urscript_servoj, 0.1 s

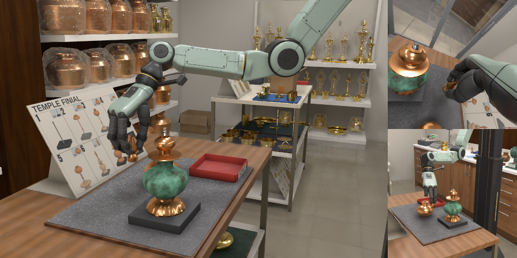R joints -20 29 68 26 -71 -46, 655 315 176, -1 0 -100, 45 89 0, 22, tips 19 35 149, 31 76 150, 8 76 150, -14 52 68. Torso joints 824. Camera 204 1152 476, 30 -92 -26, -95 -32 1
servoj([-0.3480, 0.5049, 1.1892, 0.4567, -1.2319, -0.8001])
rq_move(207)
set_thumb([0.019, 0.035, 0.149])
set_index([0.031, 0.076, 0.150])
set_middle([0.008, 0.076, 0.150])
set_ring([-0.014, 0.052, 0.068])
set_torso([0.824])

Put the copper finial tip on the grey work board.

servoj([-0.3509, 0.5059, 1.0395, 0.4346, -1.0470, -0.7725])
rq_move(241)
set_thumb([0.021, 0.046, 0.146])
set_index([0.030, 0.070, 0.149])
set_middle([0.008, 0.071, 0.148])
